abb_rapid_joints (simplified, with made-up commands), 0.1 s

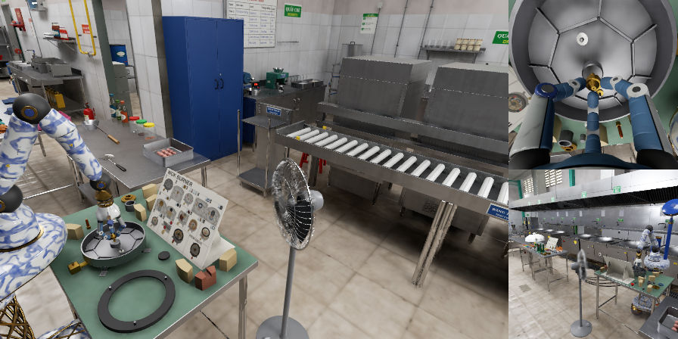R joints 45 23 4 138 -3 19 -153, 290 -197 86, 1 1 -100, -41 91 1, 18, tips 0 -20 146, 18 10 146, -9 5 142. Torso joints 594. Base. Camera -374 -1114 880, 83 35 -44, 40 -92 3
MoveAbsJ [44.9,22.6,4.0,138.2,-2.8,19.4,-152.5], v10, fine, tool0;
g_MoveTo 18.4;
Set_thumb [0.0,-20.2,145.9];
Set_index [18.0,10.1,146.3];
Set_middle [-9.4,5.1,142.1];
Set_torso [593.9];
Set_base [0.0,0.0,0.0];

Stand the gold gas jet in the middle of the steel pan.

MoveAbsJ [46.6,24.0,4.8,137.5,-2.3,19.2,-154.0], v80, fine, tool0;
g_MoveTo 3.4;
Set_thumb [0.0,-12.2,141.9];
Set_index [10.3,1.0,141.2];
Set_middle [-7.9,4.7,141.6];
